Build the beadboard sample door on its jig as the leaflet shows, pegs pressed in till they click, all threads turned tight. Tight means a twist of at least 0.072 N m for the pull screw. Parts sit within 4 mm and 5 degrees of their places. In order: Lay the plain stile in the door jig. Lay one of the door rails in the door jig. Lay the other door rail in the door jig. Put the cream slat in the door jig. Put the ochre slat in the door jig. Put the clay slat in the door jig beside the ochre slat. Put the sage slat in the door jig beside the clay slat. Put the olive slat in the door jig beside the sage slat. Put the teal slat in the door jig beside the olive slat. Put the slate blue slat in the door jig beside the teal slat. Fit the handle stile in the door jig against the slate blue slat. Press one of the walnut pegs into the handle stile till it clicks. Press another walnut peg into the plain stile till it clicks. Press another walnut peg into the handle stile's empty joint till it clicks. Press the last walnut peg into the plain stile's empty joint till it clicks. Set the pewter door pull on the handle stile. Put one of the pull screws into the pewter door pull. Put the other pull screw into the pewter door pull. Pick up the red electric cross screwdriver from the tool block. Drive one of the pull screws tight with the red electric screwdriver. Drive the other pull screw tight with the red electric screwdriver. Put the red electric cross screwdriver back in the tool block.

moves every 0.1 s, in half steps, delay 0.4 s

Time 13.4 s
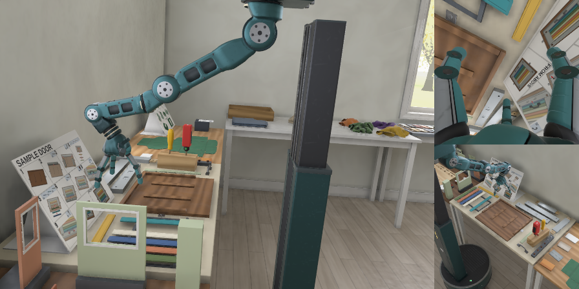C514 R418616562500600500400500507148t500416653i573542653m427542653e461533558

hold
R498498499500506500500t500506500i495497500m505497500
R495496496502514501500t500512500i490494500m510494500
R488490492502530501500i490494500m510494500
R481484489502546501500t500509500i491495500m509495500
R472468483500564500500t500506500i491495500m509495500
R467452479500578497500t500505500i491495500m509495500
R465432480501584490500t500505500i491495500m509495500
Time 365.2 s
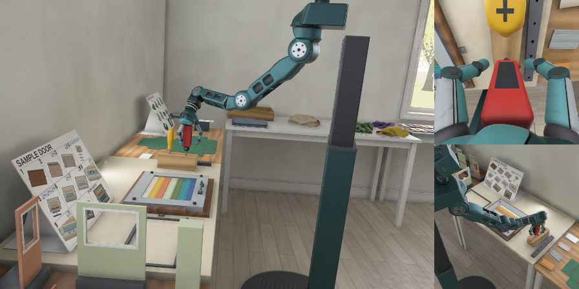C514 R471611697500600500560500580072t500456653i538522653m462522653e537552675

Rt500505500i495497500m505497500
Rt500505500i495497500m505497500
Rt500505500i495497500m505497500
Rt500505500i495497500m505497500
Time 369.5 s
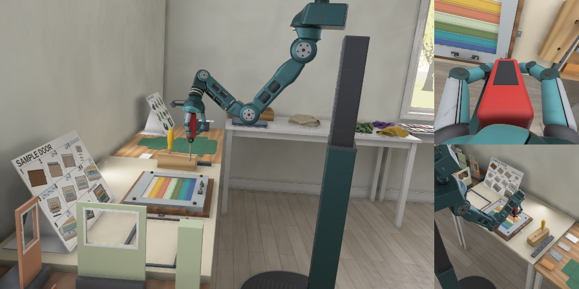C514 R479588646499600501535499594036t500469652i525515652m483510651e541564653

R537516381497478503500t500530485m531482477
R535516393496480502500
R530514412497484500500
R520510438499488502500
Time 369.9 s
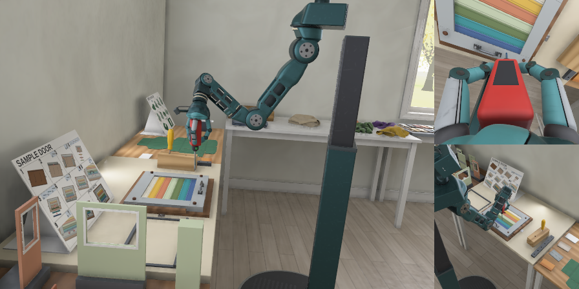C514 R486591620499600501519499598036t500469652i525515652m483510651e545567641

R511506460
R506502481499496502500
hold
R500498503497500500500
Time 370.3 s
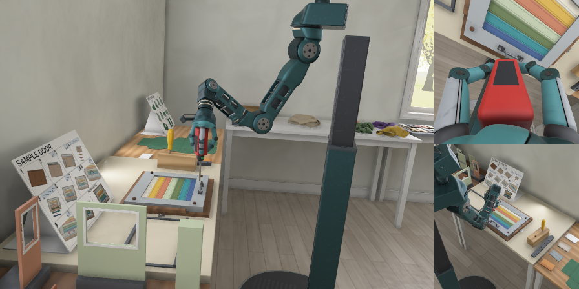C514 R492594599498600500506500600036t500469652i525515652m483510651e550569632

hold
hold
hold
hold
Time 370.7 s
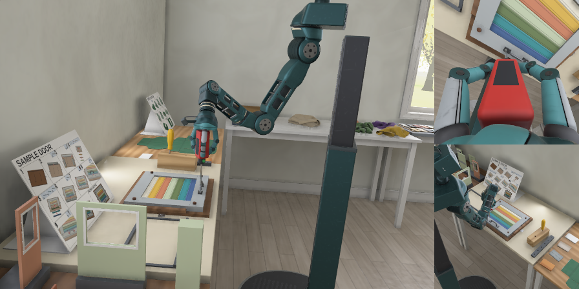C514 R493595596498600499503501600036t500469652i525515652m483510651e551569630

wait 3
R503506500
R503512500
R503520500
R503524500500500503500
R503524500m531483478
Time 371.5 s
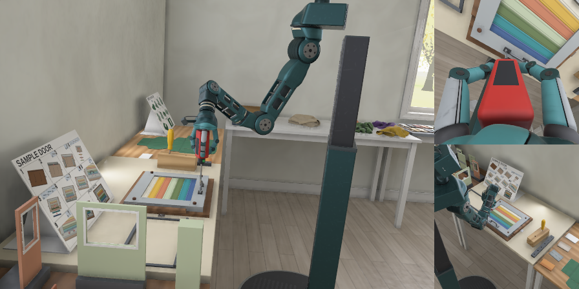C514 R493595596498600499504502600036t500469652i525515652m483510651e551569630

R503518500
R502512501
R502510501
R502510501
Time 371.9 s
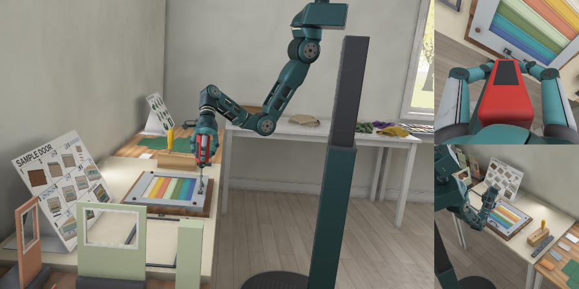C514 R494600596497600499503501600036t500469652i525515652m483510651e553570631

R500514500
R500516500
hold
hold
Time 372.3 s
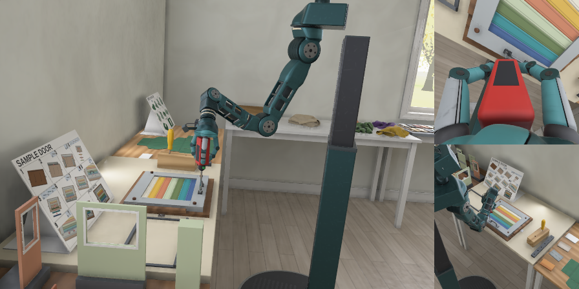C514 R494602596496600498503502600036t500469652i525515652m483510651e555571631

Rm530483479
R502516501
hold
hold
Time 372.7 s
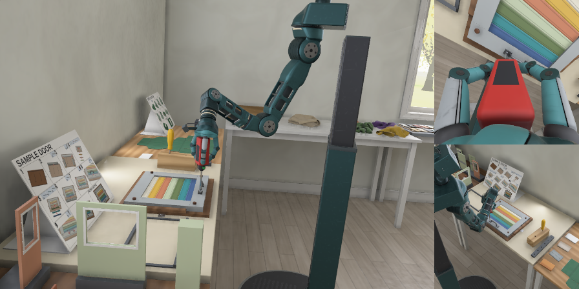C514 R494602595495600498503502600036t500469651i525515652m483510651e555571631

R502516501
hold
hold
R502516501
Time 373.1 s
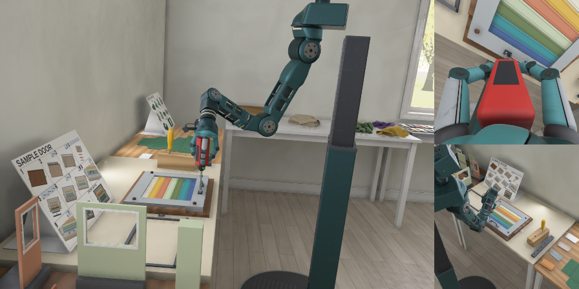C514 R494602595495600498503502600036t500469651i525515652m483510651e555571631

Rt500530485m530484480
hold
R502516501
R502516501
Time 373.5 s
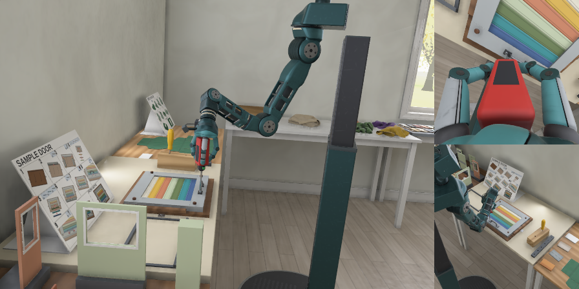C514 R494603595495600498503502600036t500469651i525515652m483510651e555571631

hold
hold
hold
hold
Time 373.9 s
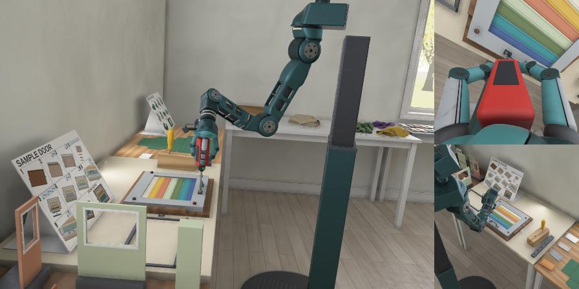C514 R494603595496600498503502600036t500469651i525515652m483510651e555571631

R502516501
hold
R502516501
Rm530484481
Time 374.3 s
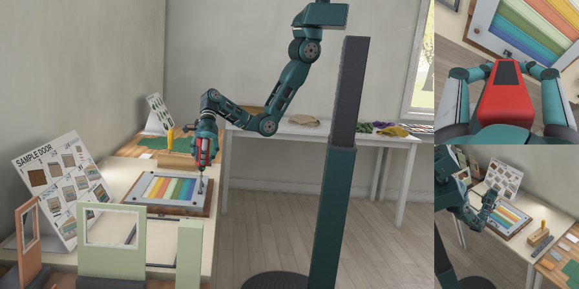C514 R494603595495600498503502600036t500469651i525515652m483510651e555571631

R502516501
hold
R502518501
hold
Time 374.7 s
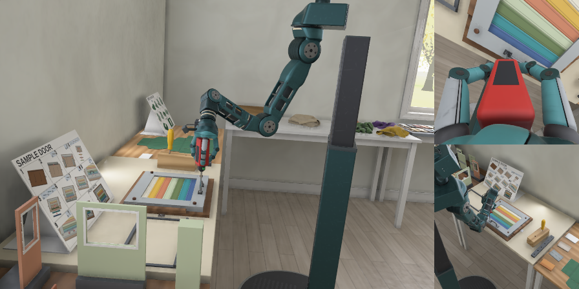C514 R494603595496600498503502600036t500469651i525515652m483510651e555571631

Ri463479475m530484481
Rm530484481
Rm530484481
Rm530484481
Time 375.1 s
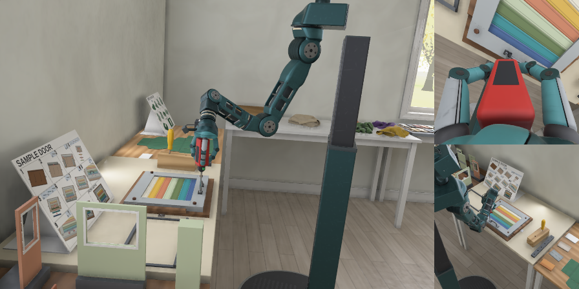C514 R494603595495600498503502600036t500469651i525515652m483510651e555571631

Rt500531485m530484481
Rm530484481
Rm530484481
Rm530484481
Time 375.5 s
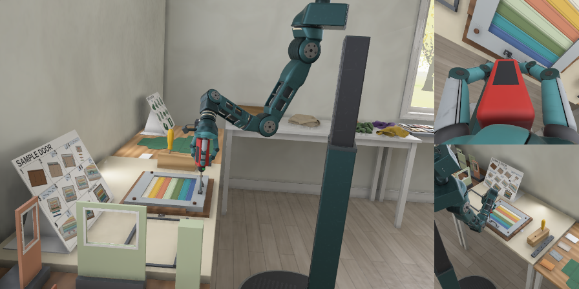C514 R494603595496600498503502600036t500469651i525514652m483510651e555571631

Rm530485481
Rm530485481
Rm530485481
R502516501m530485481
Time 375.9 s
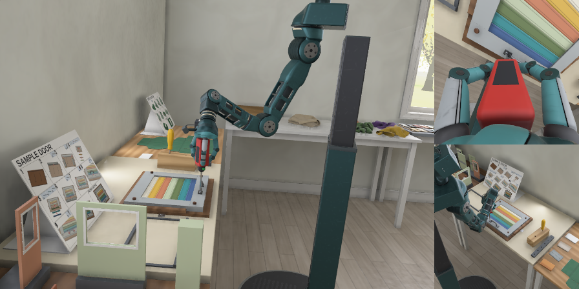C514 R494603595495600498502502600036t500469651i525515652m483510651e555571631

Rm530485481
Rm529485481
Rm529485481
Rm529485481
Rm529485482
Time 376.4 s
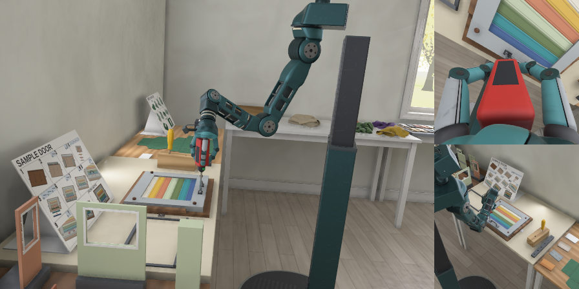C514 R494604595495600498501502600036t500469651i525515652m483510651e555571631

Rt500531484m529485482
Ri463478474m529485482
Rm529485482
R502516501501500498500m529485482
R500514503501496498500m529485482
R500510503500494497500m529485482
R500508503498492499500m529485482
R502504501500490500500m529485482
R502498501500490500500m529485482
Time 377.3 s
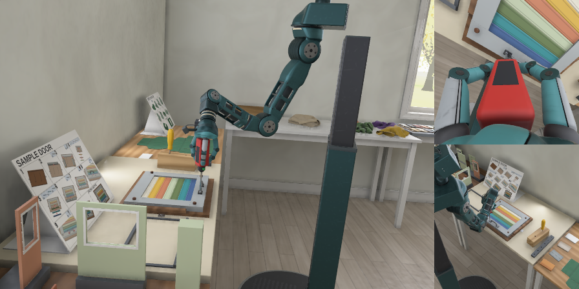C514 R494604595495600498500502600036t500469651i525515652m483510651e555571631

R500490500500490500500m530485482
R499478502m530485481
R499468504m530485481
R501464517501512498500m530485480
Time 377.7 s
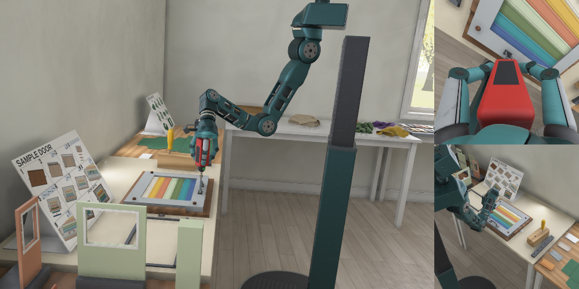C514 R494603596495600497494502600036t500469651i525514652m483510651e554571632

R502464534501528496500m530485480
R502472555501548496500m530485480
R503484572503562497500m530485480
R505494576503564500500m530485480
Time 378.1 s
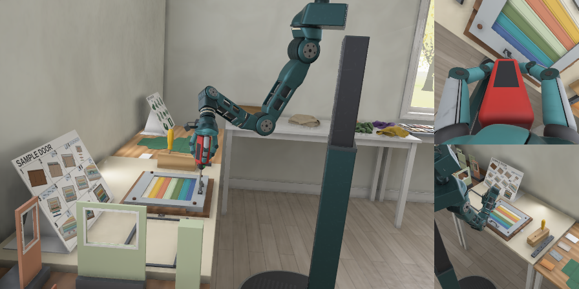C514 R494600596496600497490502599036t500469651i525514652m483510652e552570631

R505500571500560503500m530485480
R505506552500544506500m530485480
R504508532500528506500m530485480
R502504515500514503500m530485480
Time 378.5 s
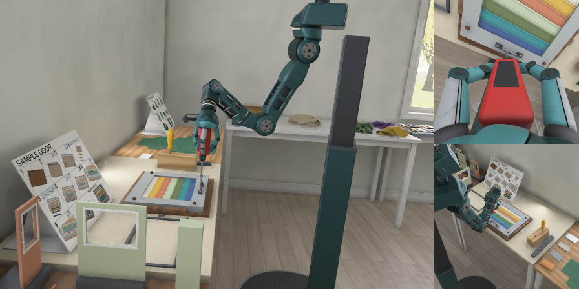C514 R494595606498600499520501598036t500469651i525514652m483510651e554571635

R500500506m530485480
R499498502502500501500m530485480
Rm530485480
Rm530485480
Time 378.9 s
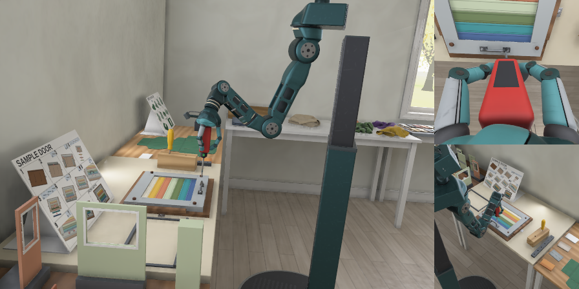C514 R495596618495600500551502586036t500469651i525514652m483510651e562575638

R501498498m530485480
R501504498498500499500m530485480
R498512499500500497500m530485480
R497520500500500494500m530485480
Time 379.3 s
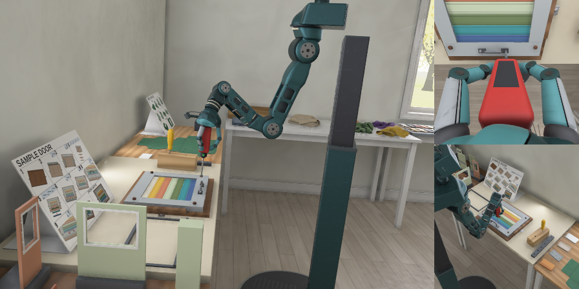C514 R495596619495600501553502585036t500469651i525514652m483510651e563575639

R499524502501500493500m530485480
R500520500m530485480
R500514500m530485480
R500510500m530485480
R502510501500500500500m530485480
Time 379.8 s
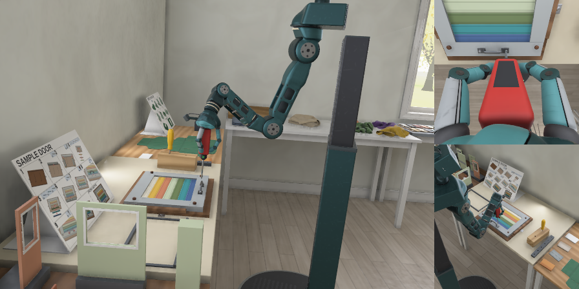C514 R495598618497600501553501585036t500469651i525514652m483510651e562575639

R502512501m530485480
R502514501m530485480
R500514500m530485481
R500516500m530485481
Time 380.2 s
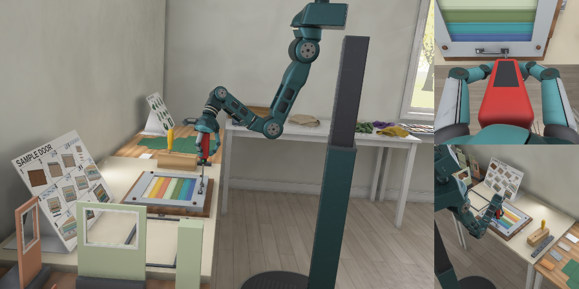C514 R495602618499600501553500585036t500469651i525514652m483510651e563575639

Rm530485481
Rm530486481
Rm530486481
R502516501500500497500m530486481
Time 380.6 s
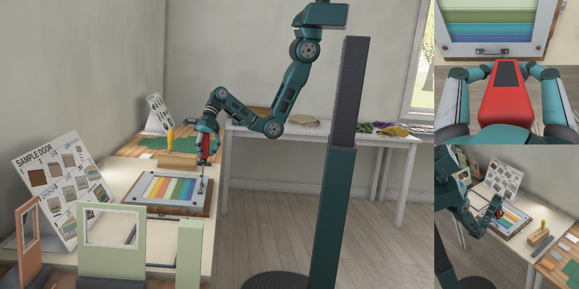C514 R495602619498600501553500585036t500469651i525514652m483510651e563575639

Rm530486481
Rm530486481
Rm530486481
Rm530486481
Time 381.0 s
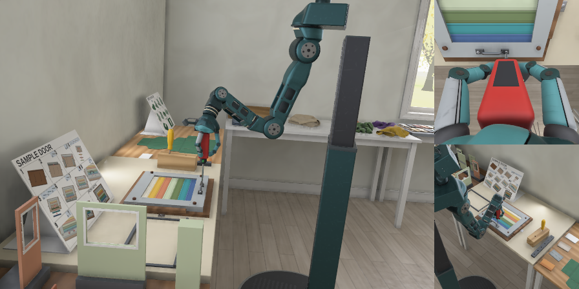C514 R495602619498600501553500585036t500469651i525514652m483510651e563575639

Rm530486481
Rm530486481
Rm530486481
R503514500m530486481
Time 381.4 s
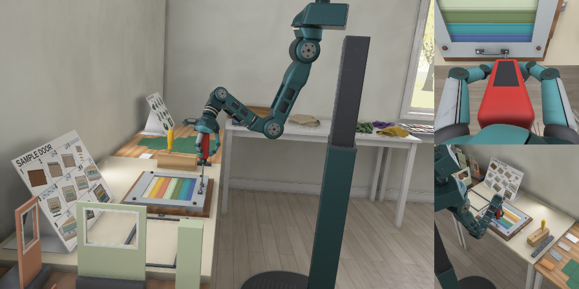C514 R495603619498600501553501585036t500469651i525514652m483510651e563575639

Rm530486481
Rm530486481
R500514500m530486481
Rm530486481
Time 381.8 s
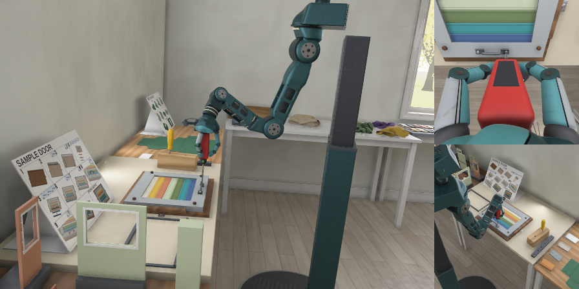C514 R495603619498600501553500585036t500469651i525514652m483510651e563575639

R503514500m530486481
R503514500m530486481
Rm530486481
Rm530486481
